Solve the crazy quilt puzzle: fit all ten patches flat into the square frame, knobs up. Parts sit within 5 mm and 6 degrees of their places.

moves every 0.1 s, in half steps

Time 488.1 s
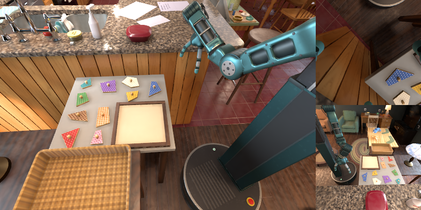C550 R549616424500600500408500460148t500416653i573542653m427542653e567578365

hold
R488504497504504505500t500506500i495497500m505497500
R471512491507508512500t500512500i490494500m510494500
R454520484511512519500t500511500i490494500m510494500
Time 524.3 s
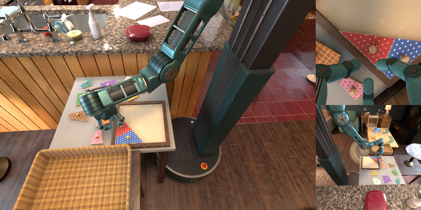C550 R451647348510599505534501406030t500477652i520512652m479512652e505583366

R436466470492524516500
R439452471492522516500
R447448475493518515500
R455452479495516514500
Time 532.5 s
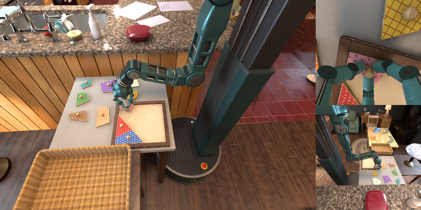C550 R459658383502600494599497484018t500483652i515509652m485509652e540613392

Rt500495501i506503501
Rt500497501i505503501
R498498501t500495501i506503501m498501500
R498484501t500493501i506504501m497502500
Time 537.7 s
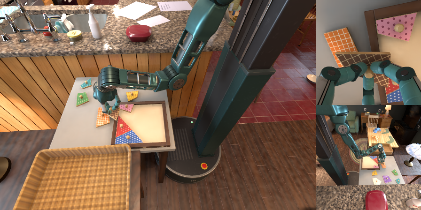C550 R444647368499600500580501440009t500489652i511507652m488507652e518608381

R589504497500528497500
R572514497500524497500
R553526498500518497500
R532532499500510500500
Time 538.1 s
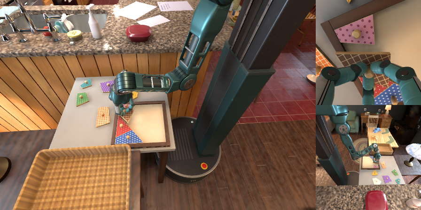C550 R461651368499600500567501426009t500489652i511507652m488507652e528611384

R514530499500506500500
R504518499
R500506500
hold
hold
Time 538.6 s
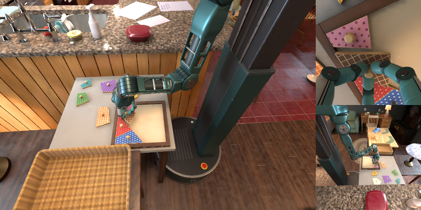C550 R462654368499600500566500425009t500489652i511507652m488507652e531611385

R500502500497502500500
R498506501496504501500
R500508503
R501508502
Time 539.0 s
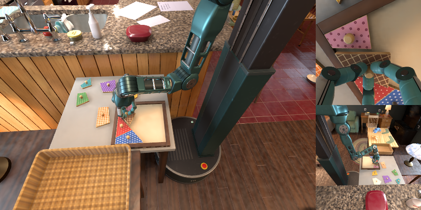C550 R462655368499600498565499424009t500489652i511507652m488507652e531612385

R500508500
R500510500
R497510502
R494508505500502500500
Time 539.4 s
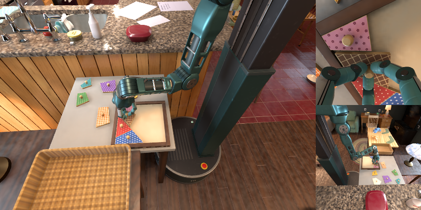C550 R462657368499600498565499424009t500489652i511507652m488507652e531612386

R491504504
R492502503
R496502501
R498502501
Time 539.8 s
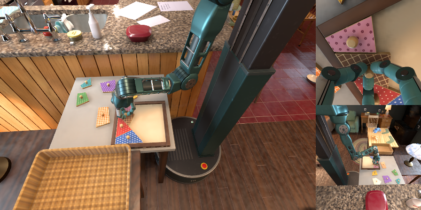C550 R460658369499600498564499423009t500489652i511507652m488507652e530611385

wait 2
Rt500507496i489494494m511494494
Rt500501500i499500500m501500500
Rt500499500i501500500m499500500
Rt500499500i501501500m499501500
Rt500498499i502501499m499501499
Rt500497500i502501500m498501500
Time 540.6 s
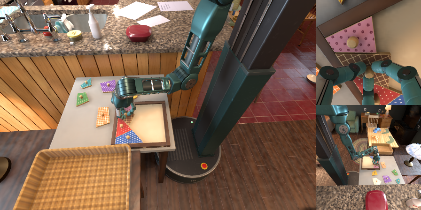C550 R460658369499600498564499423013t500487652i513508652m486508653e530611385

Rt500493500i505503500m495503500
Ri506503500m496502500
Ri506503500
Rm499500500
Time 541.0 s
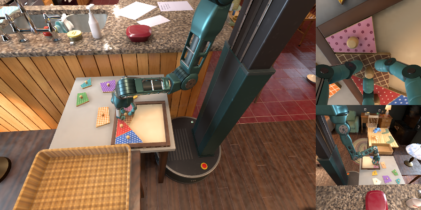C550 R460658369499600498564499423025t500480652i519511652m482510653e530611385

R500490500t500496501i503502501m498501500
R498472501
R486458505500498500500i501500500
R468452514501494502500t500499500
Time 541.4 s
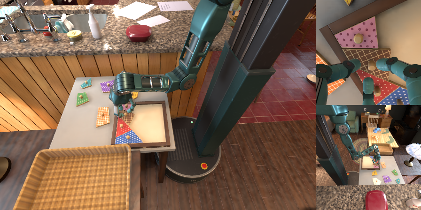C550 R458651370499600498565499424030t500477653i521512653m480511653e529611385

R446460525501490502500
R426478534501484502500
R414492541504482502500
R409496542502482503500
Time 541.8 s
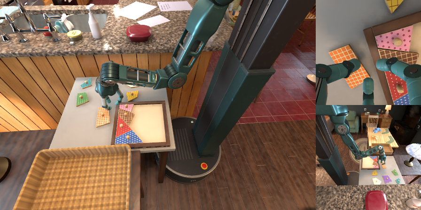C550 R441647378498600500573501432030t500477653i520512652m480511653e518608384

R409498542502482503500
R409500542502482506500
R409500542502482506500
R408500543502482506500
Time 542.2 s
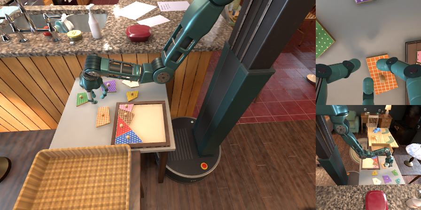C550 R421647387496600500582504443030t500476653i520512652m480511653e504603386

R408500543502482506500
R412500542501482504500
R418500538501484504500
R429500532502486506500
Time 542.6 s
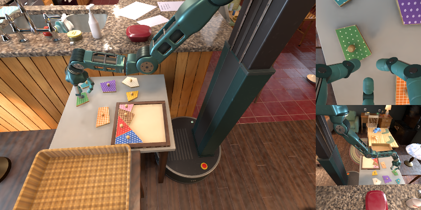C550 R402647396493600501589506454030t500476653i520512652m480511653e489593389

R445502526501488504500
R457506519500492503500
R473506510500494503500
R488504504
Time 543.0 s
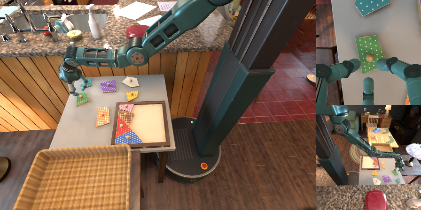C550 R394648399492600500591507459030t500476653i520512652m480511653e480585392

R498502501501500502500
R502500499
hold
R500508500
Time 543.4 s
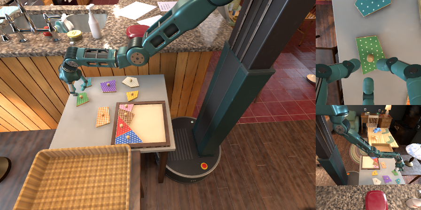C550 R394648399491600501591508459030t500476653i520512652m480511653e480585392

R500520500
R500530500
R500536500
R500536500t500506500i496498500m505497500
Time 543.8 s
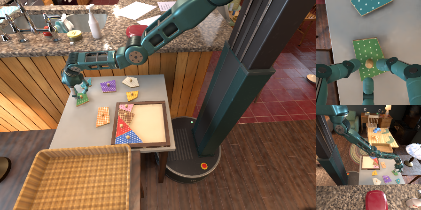C550 R394655400492600501591508459030t500477653i520512652m480511653e479584392

R500530500
R500524500t500506500i496498500
R500516500t500506500i496498500m505497500
R502510499t500506500i496498500m505497500
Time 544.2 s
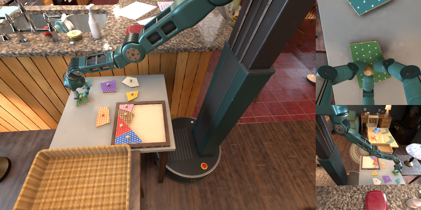C550 R394660400492600501591508459016t500485653i516509652m486508653e477581392

Rt500506500i496498500m505497500
R500500500t500506500i496498500m505497500
Rt500504498i496498498m505497497
Rt500509494i488493493m512493492
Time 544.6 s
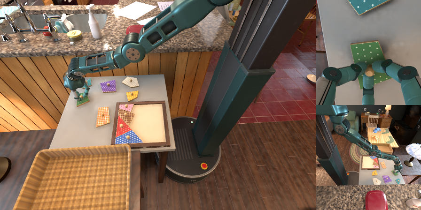C550 R394660399491600501591508459011t500488653i514508653m489507653e477581392

Rt500515490i481489487m519489486
Rt500516490i480489487m520488486
R500496500t500515492
R500486500e503488500
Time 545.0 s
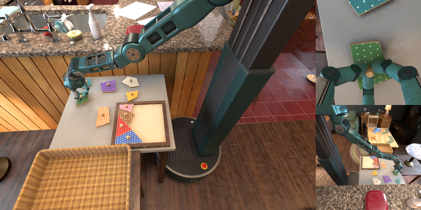C550 R394660400492600501591508459009t500489652i513507652m489506652e477581392

R500472500e500470500
R500458500e503464500
R500448500e510470500
R502452499e507470500
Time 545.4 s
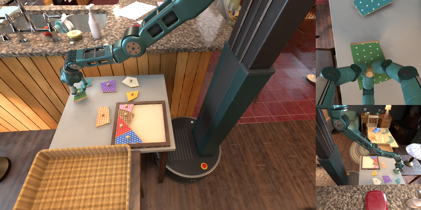C550 R394650400491600501591508459009t500489652i513507652m489506652e478575392

R502460499e503464500
R500462500e500460500
R498460501e500460500
R498462501e500462500
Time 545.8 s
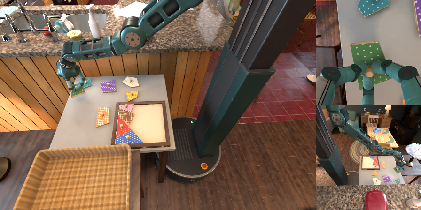C550 R394641399491600501591508459009t500489652i513507652m489506652e478566392

R500464500e500464500
R500466500e500462500
R500466500e500462500
R500464500e500462500
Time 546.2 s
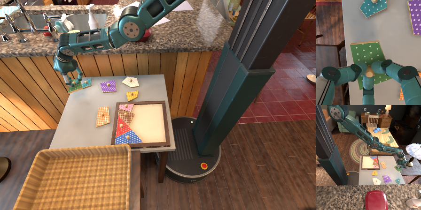C550 R394633400491600501591508459009t500489652i513507652m489506652e478558392

R500470500e497458500
R500484500e493462500
Re497480500
hold
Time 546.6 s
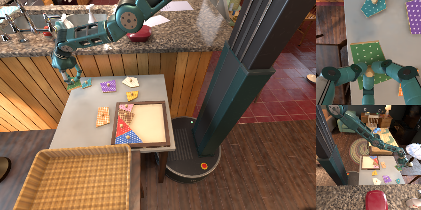C550 R394630400491600501591508459009t500489652i513507652m489506652e477551392

hold
hold
R503498498500502500500
R516502491500514500500
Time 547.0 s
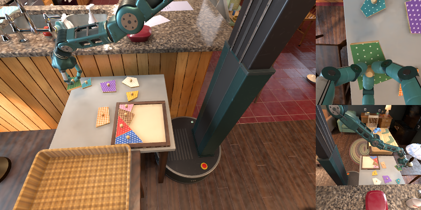C550 R394630399491600501590508457009t500489652i513507652m489506652e477552392

R530504483500526500500
R545506477500540500500
R558508470500550500500
R568510465500558500500
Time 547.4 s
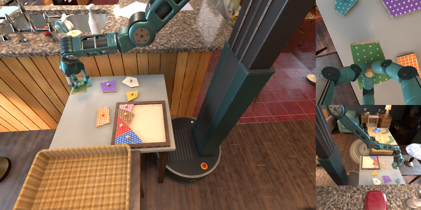C550 R405632394492600503571508431009t500489652i513507652m489506652e486561387

R573512461499564498500
R576512462499568498500
R578512460500570497500
R579514459500570497500
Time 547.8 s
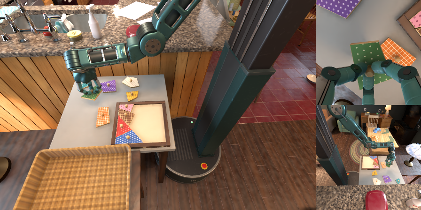C550 R422635385494600506528508404009t500489652i513507652m489506652e493566381

R578512458499570498500
R581512458497570500500
R578512460496568501500
R573512464488562514500
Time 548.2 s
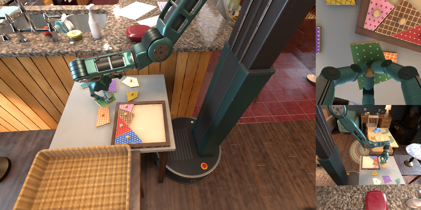C550 R439637376494600506476505403009t500489652i513507652m489506652e499569377

R566512469480554530500
R564512473473550537500
R562510472468548538500
R565510470465550530500m520490487
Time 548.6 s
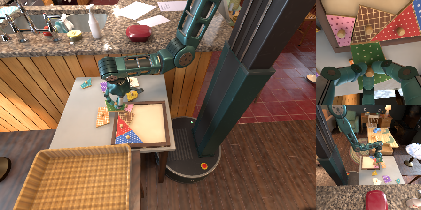C550 R453640370466594494444475421009t500489652i513507652m489506652e521580383

R570512466463552520500
R571512465462556508500
R574512463462558498500m520490487
R576514462465558489500m520490487
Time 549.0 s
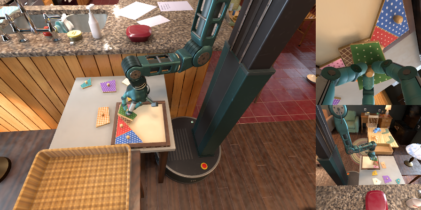C550 R469642362457589485419455462009t500489652i513507652m489506652e538583390

R575514460467558482500i480489487m520490487
R573512461473558473500i480489487m520490487
R570510461478556467500i480489487m520490487
R564510463486554461500i480489487m520490487
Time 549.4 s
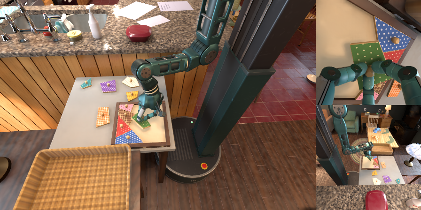C550 R486645353470594486405471508009t500489652i513507652m489506652e545583393

R560512463494554458500i480489487m520490487
R554510465502550456500i480489487m520490487
R548508470508544457500i480489487m520490487
R539516476510540466500i480489487m520490487
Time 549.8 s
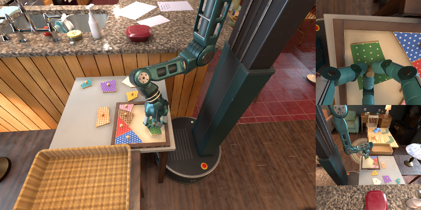C550 R497647348494600495408497539009t500489652i513507652m489506652e541583391

R532524479508532474500i480489487m520490487
R521530487505520486500i480489487m520490487
R509530496502510496500t500514492i480489487m520490487
R504518499i480489487m520490487
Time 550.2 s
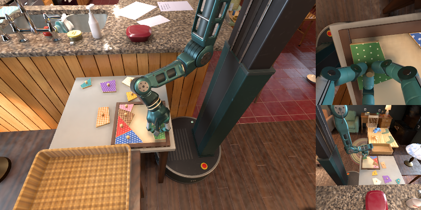C550 R503654345506600500417505555009t500489652i513507652m489506652e539583389

R500506500i480490487m520490487
Rm520490487
Ri480490487m520490487
Ri480490487m520490487
R500502500499500498500t500514493m520490487
R500504500m520490487
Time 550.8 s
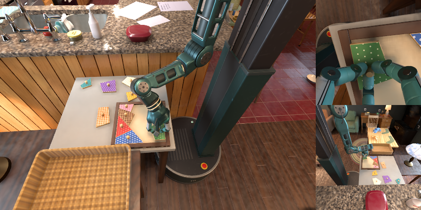C550 R503654345506600499417505555009t500489652i513507651m489506652e539583389

R500506500m520490487
R500508500i480490487m520490487
R500510500i480490487m520490487
R500510500i480490487m520490487
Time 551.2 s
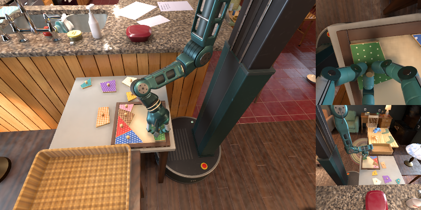C550 R503656345506600499417506555009t500489652i513507651m489506652e539583389

R502508499i480490487m520490487
R503506498i480490487m520490487
R505506496i480490487m520490487
R505504496i480490487m520490487
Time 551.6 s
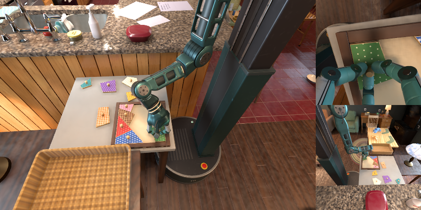C550 R503657344506600499417506555009t500489652i513507651m489506652e539583389

R503502498i480490487m520490487
R502502499i480490487m520490487
Ri480490487m520490487
Ri480490487m521490487
Ri480490487m521490487
Ri480490487m521490487
Rt500510495i485492491m516493491
Rt500504498i495497497m506497497
Rt500499500i501500500m499500500
Rt500499500
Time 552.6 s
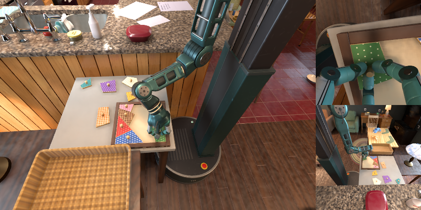C550 R504658344506600499417506555012t500488652i515508652m488507653e539583389

Rt500498500i501501500m499501500
Rt500498500i501501500m498501500
Rt500493500i504503500m495503500
Ri505503500
Ri503502500
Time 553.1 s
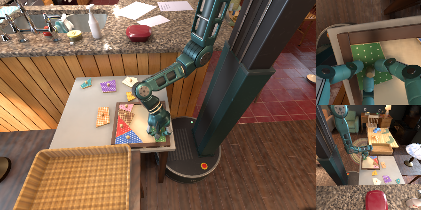C550 R504658344506600499417506555023t500481652i519511652m483510653e539583389

Rt500498500i501500500
R500496500t500497500i501501500m497502500
R498480501t500497500
R498462507500498500500t500497500
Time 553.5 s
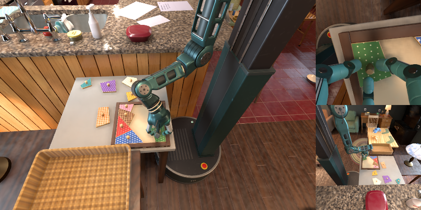C550 R503655344506600499416506555028t500478652i520511652m480511653e539583389

R489452525498492507500
R478454548495484516500
R467472574491476532500
R462490590492472543500
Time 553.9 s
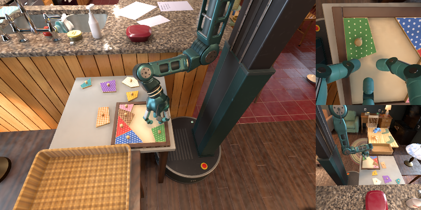C550 R497647356489599493410493543030t500477652i520512652m480512653e546583393

R461498598500470544500
R458500598510470540500
R454502596518470531500
R454502596523472525500
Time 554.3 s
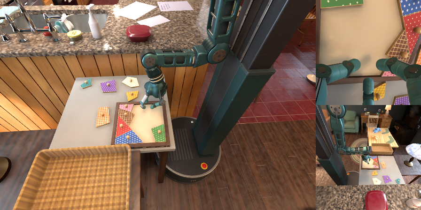C550 R487647378465593494408467520030t500477652i520512652m480512653e556582394

R452502597527472517500
R453502599527472510500
R452500597527472503500
R452500597526472495500
